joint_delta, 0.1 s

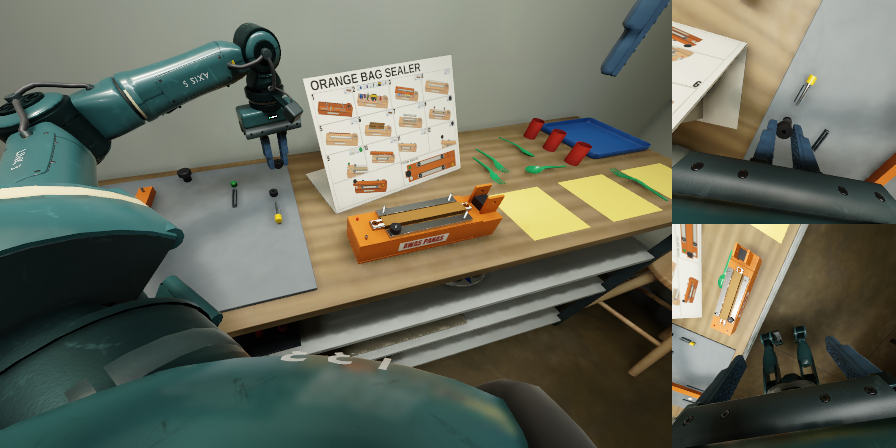R joints 149 14 -119 76 -34 98 -129, 411 -65 384, 0 0 -100, 0 -100 0, 110. L joints 85 75 -74 97 -90 102 -94, 429 431 128, 0 1 -100, -90 44 0, 21. Torso joints 325. Base. Head 34 46. Camera 96 46 435, 57 39 -72, 57 -82 0

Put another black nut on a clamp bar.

R500500500499500501499500 L511444490533510500525480 B500500500
